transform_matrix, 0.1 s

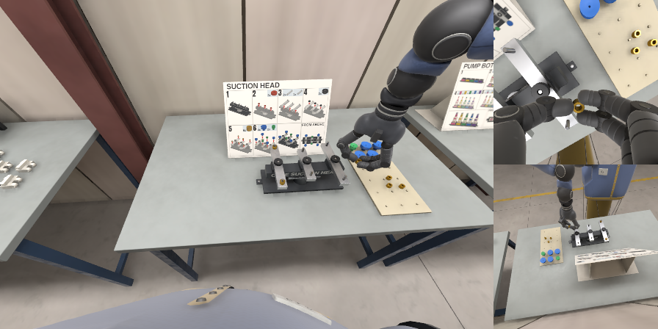R 571 -281 141, 1 -2 -100, -42 -91 2, 4, tips 0 -14 158, 15 12 160, -15 12 160. Base. Camera 132 5 577, 65 11 -75, 16 -99 -1
matrix: 0.907 -0.422 0.005 0.571 -0.422 -0.906 -0.020 -0.281 0.013 0.016 -1.000 0.141; gripper: 0.004; thumb: 0.000 -0.014 0.158; index: 0.015 0.012 0.160; middle: -0.015 0.012 0.160
base: 0.000 0.000 0.000

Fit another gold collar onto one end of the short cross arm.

matrix: 0.917 -0.398 0.003 0.553 -0.398 -0.917 -0.010 -0.222 0.007 0.008 -1.000 0.153; gripper: 0.000; thumb: 0.000 -0.012 0.157; index: 0.015 0.010 0.159; middle: -0.015 0.010 0.159
